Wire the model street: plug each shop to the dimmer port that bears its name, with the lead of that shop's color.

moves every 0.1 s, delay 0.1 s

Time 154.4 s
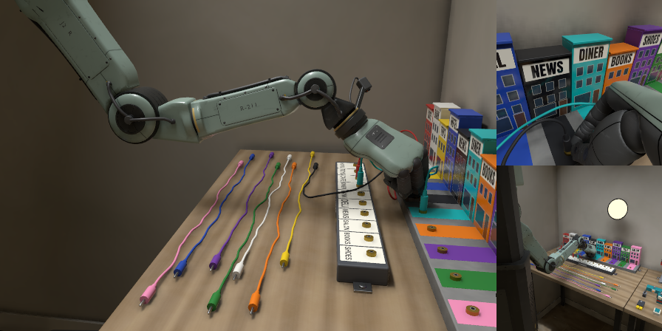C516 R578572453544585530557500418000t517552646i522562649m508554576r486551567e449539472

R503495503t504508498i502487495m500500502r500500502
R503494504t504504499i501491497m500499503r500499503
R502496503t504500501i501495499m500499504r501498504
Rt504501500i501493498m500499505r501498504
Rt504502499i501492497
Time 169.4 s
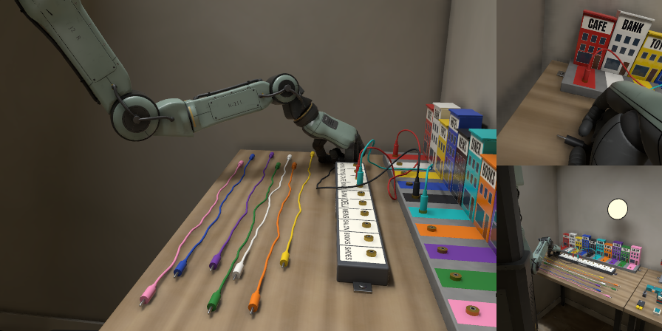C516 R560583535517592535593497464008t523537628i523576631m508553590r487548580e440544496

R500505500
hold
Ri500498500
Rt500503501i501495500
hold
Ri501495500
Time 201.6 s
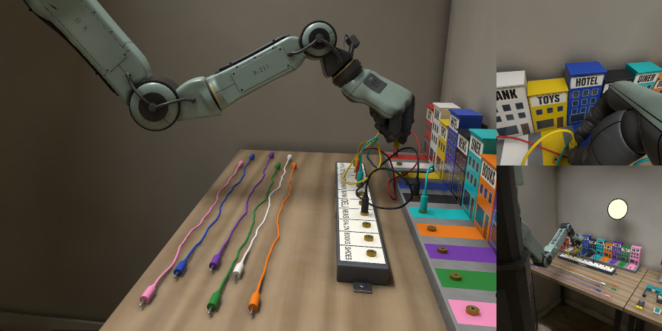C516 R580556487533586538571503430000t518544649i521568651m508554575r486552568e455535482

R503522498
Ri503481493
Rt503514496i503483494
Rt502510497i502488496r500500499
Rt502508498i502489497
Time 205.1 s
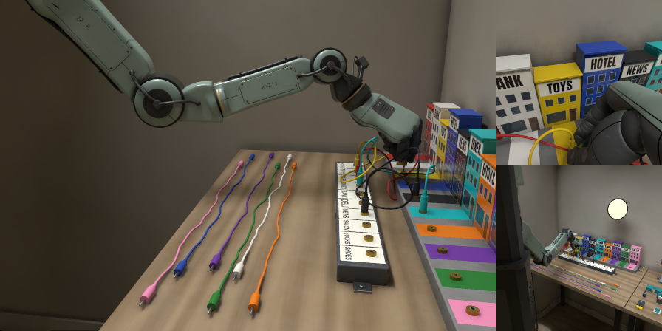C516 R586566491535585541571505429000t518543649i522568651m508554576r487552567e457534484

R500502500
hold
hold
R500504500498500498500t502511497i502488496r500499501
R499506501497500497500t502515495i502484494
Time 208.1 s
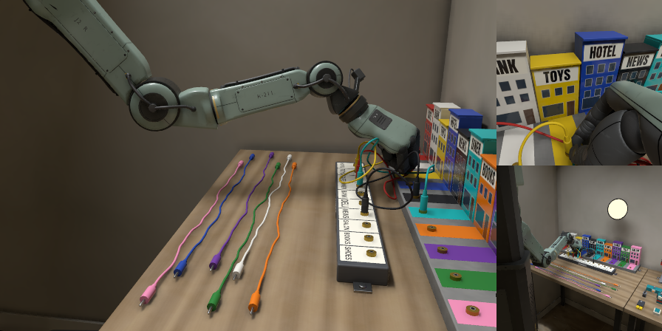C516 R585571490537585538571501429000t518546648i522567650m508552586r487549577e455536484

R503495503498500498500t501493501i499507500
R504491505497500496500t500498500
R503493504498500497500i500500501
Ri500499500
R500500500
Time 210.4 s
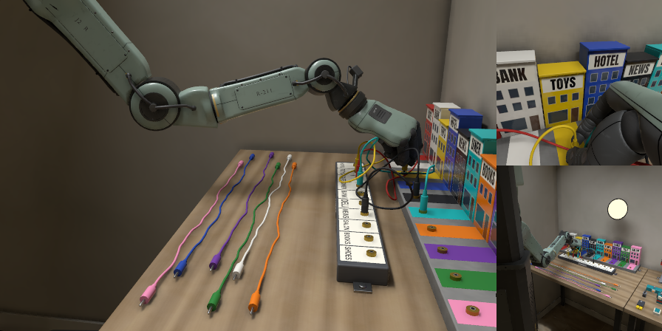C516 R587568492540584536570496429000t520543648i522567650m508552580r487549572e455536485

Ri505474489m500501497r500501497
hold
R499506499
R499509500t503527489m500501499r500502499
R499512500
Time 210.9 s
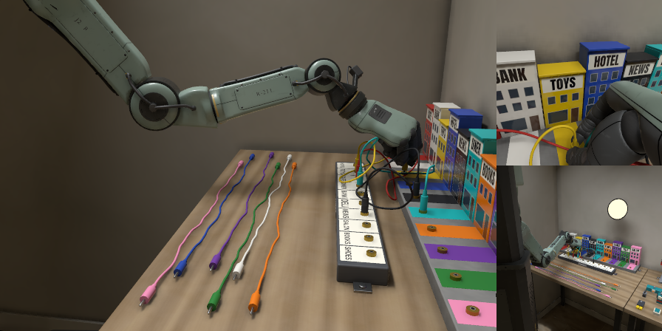C516 R586568492540584536570496429000t520543648i522568650m508553577r486550568e454536485

R499514500
R499516500
R499517500
R498517500
R499516500
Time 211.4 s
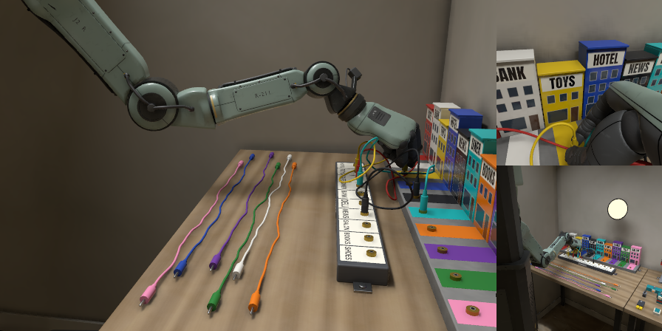C516 R586569492541584536570496429000t522544648i522568650m508554576r486552567e454536485

R500509500
R500502500
R501501500
hold
hold
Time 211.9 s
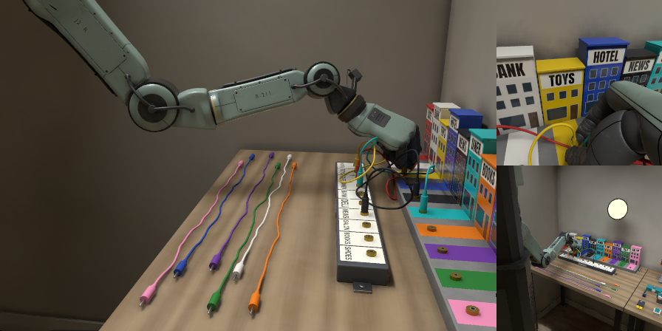C516 R586570492540584536570496429000t522544648i522568650m508554576r486552567e454536485

R500501500t501524491i505476490m500500501r500499501
R499499499t499512496i502489495m500500502r500498505
R495492495t498498500i500503499m500500507r500500508
R489484488498500501500t498493500i499508500m500499508r500498510
R482475479494498503500t499491501i499509501r500498508
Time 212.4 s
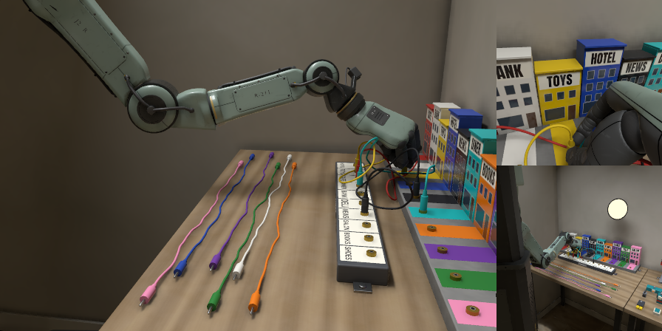C516 R585568490540585535570496429000t520544648i522568649m508554580r487551574e453537484

R476472471490497505500t500493501
R472473463486496507500t500498500i500502500m499500503
R470478458484495508500
R468484454483495509500m500500503
R467489453481495510500m500500502
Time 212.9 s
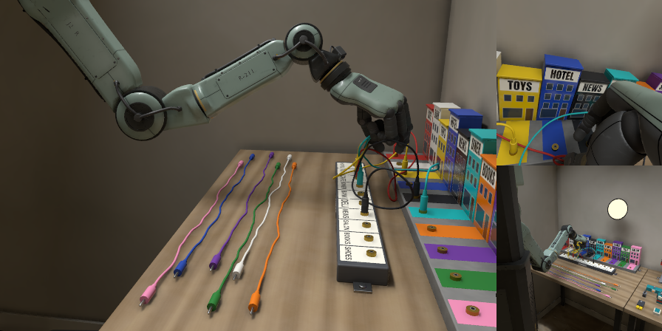C516 R569555470528595516576488436009t520536648i521576650m508553587r487548580e449540480

R467494452480494510500m500500502
R467497452480494510500
R467499452479495511500
R467501452479495511500
R467503452479494511500
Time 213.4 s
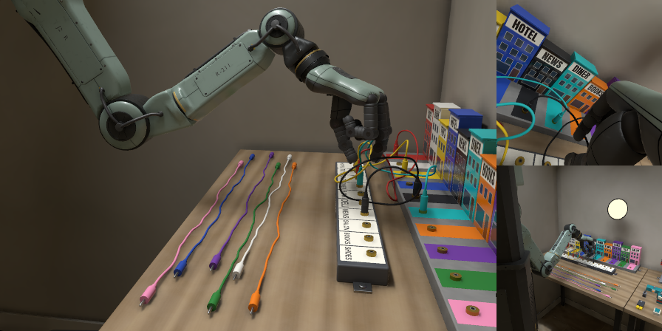C516 R550552443510598481585482450009t519536648i521576650m508553589r487548580e443543475

R467504453479494510500
R466505453479494510500
R466507453479495510500
R467509453480495510500
R467510453481495510500
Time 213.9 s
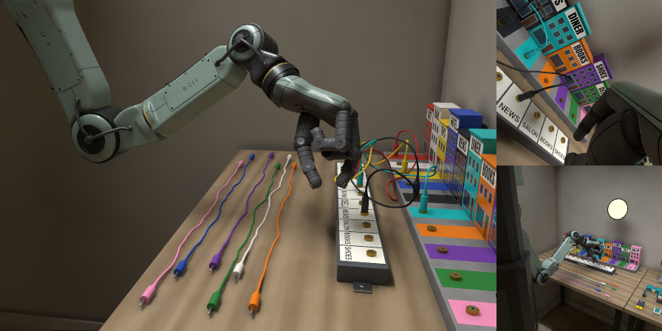C516 R530555415496584446593483467009t519536648i521576650m508553589r487548580e430549472

R466511453481495509500
R466513453482495508500
R467516454483496508500
R468520456484496507500
R474527464489497505500
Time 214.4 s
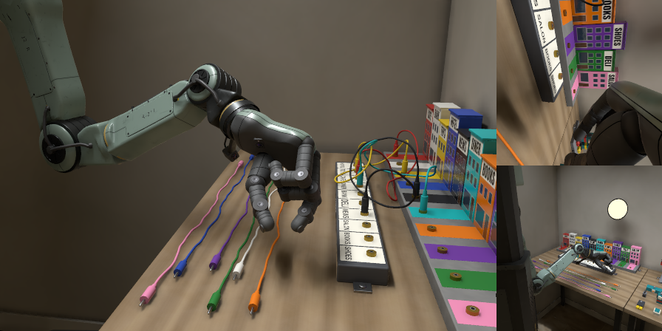C516 R510561387489560420598491480009t519536648i521576650m508553589r487548580e414553471

R481531474494499502500
R491521486
hold
hold
R500500501
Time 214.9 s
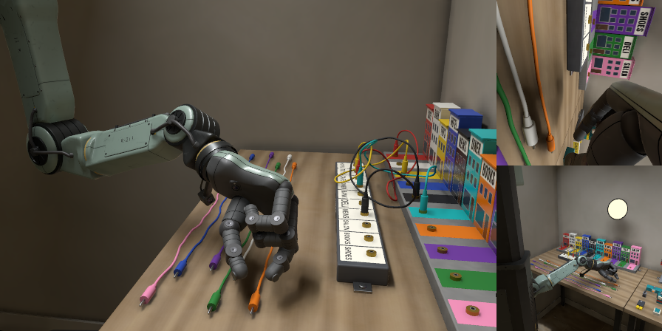C516 R503571378489553416598493483009t519536648i521576650m508553589r487548580e407555473

R500502501
R500512501
R500522501
R500523501
R500518500
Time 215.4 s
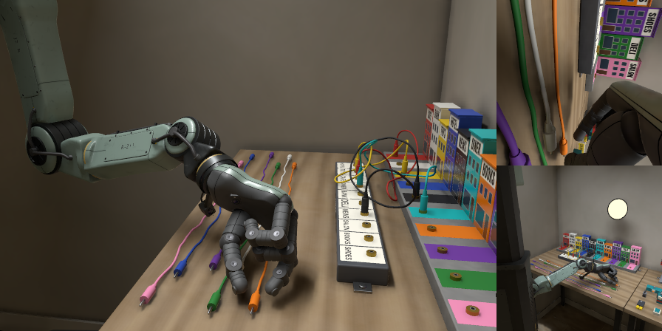C516 R503577378489553416598493483009t519536648i521576650m508553589r487548580e406555473

R500510500
hold
Rt503504499i500496499r500500499
Rt504510498i502490497m500499497r500500497
Rt504516496i502484495m500500496r500500496
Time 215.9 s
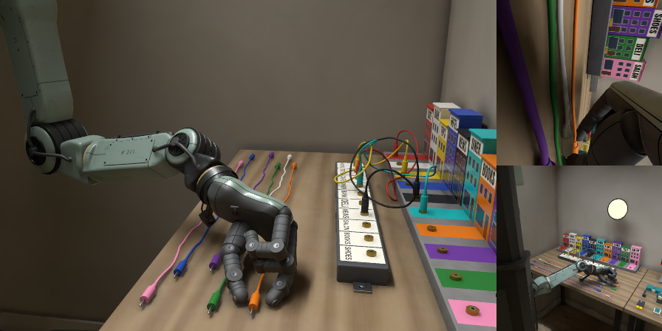C516 R503580378489552415598493483008t517538648i521576650m508553589r487549579e406555473

R499503500501500501500m500500496
R499502500t502507498i501490497m500500496r500500497
R499495501i502490497m500500496r500500497
R501485501502500500500m500500496r500500497
R505469502507502497500i501493498m500500496r500501497
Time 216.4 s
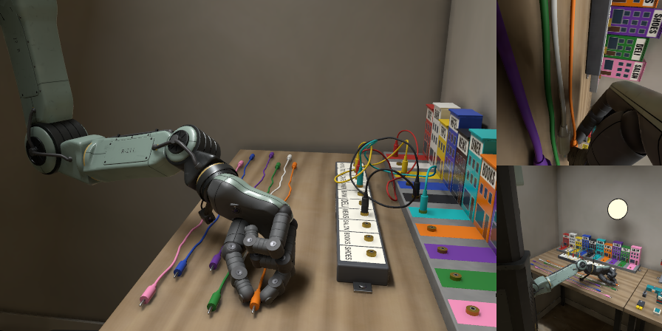C516 R503578378489553416598494483000t519544647i522569648m508553582r487549574e406555473

R510459505512505494500t501502500i500498500m500500496r500501497
R518458510517507491500t501501500i500499500r500501497
R525461514521508490500t501503499i500497499m500501497r500501497
R530467516522508490500t501505499i501495499
R531473518521508490500t501507498i501494498r500501498
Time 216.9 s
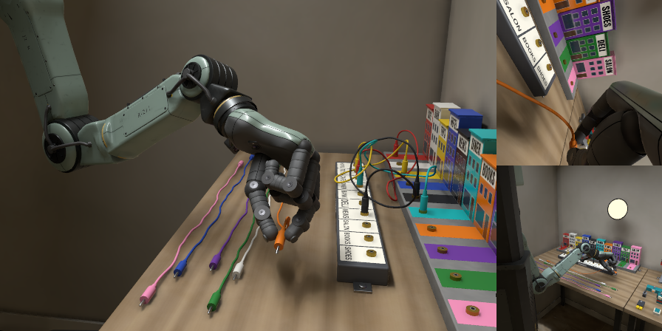C516 R513558384491576436594485469000t519544647i522570649m508554577r487550569e418552467

R531479519521508490500t500505499i500495499r500502498
R532483519521507490500t500503499i500497499
R532486518521507489500t500505499i500495499
R531488518522508489500t501506498i501494498
R531491519522508490500t501508497i501492497
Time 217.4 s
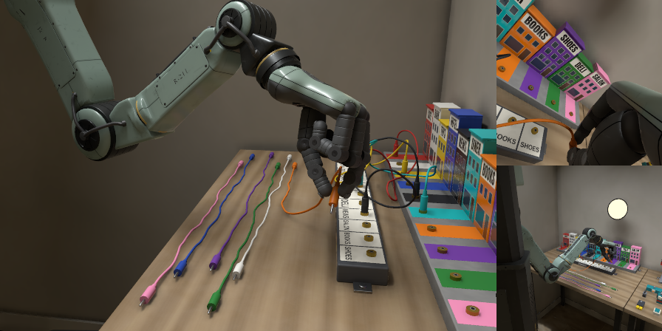C516 R531549396502596472585484449000t519544647i522570649m508554576r486552567e436544458

R532492519521507489500t501509497i501491497
R532494520521507489500
R533496520521508489500t501510497i502490497
R535500520521508489500
R536507519521507489500
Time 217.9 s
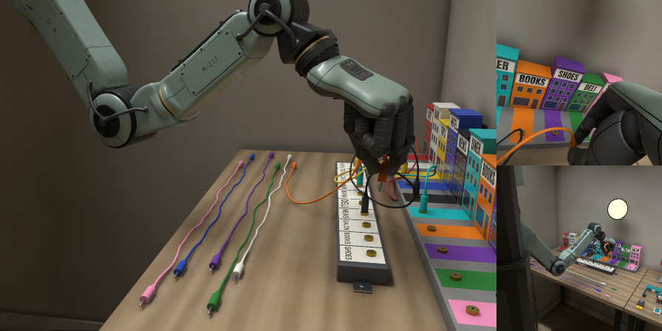C516 R551546408521597511573492432000t519545647i522569649m508554576r486552567e446537454

R536521511521507489500t501511497i501489497
R533533502519507490500
R521538498512505493500
R509534498t502512497i502488496
R502521499
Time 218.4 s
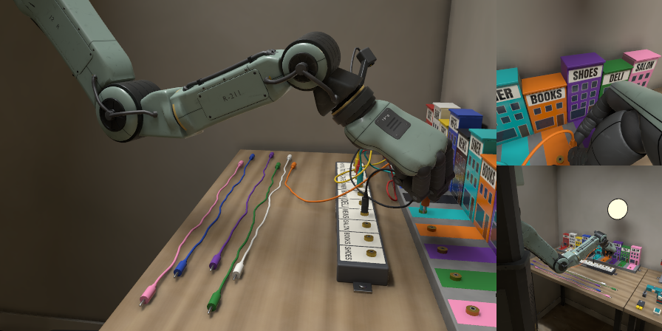C516 R568560413537585537565505424000t518545647i522569649m508554576r486552567e450534451

hold
Rt502511497i502489497
Rt502506498i501494498m500500499
R500501500t502504499i501495499
Rm500500501r500499501
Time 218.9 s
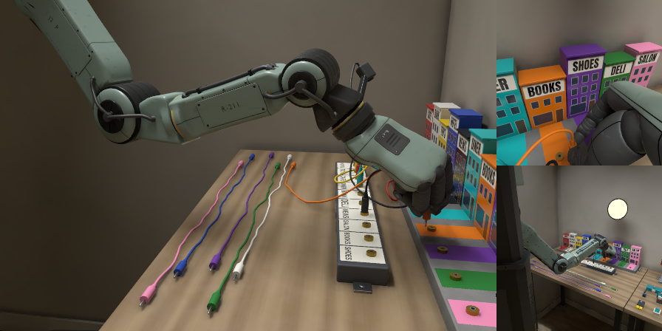C516 R568564413538585536564503424000t518545648i522569650m508554576r486552567e449535452

hold
Rt501506498i501494498
R503500503501500499500
R509499509502500498500
R511500511
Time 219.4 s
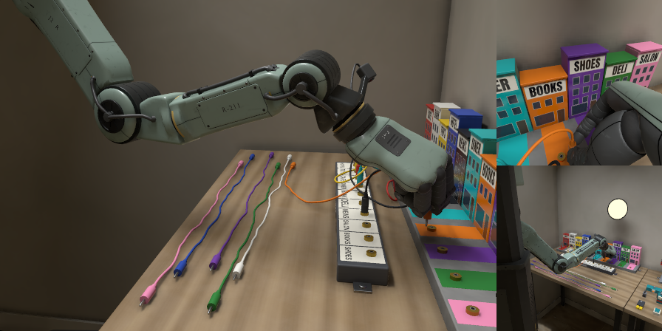C516 R569564414539584537565504424000t519544648i522569650m508554577r487551568e449534452

R508502507
R503504503
R501504501
R500504500
R500504500
